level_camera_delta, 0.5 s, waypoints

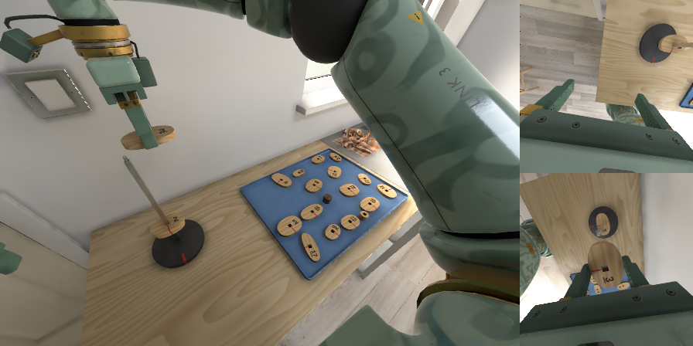R -207 158 285, 0 100 0, -54 -1 84, 56. L -365 223 56, 0 100 0, 88 0 47, 110. Base. Head -28 42. Camera 521, 0 67 74, 100 0 0

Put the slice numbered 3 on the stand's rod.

R462503476500500500498 L500500500 B500500500
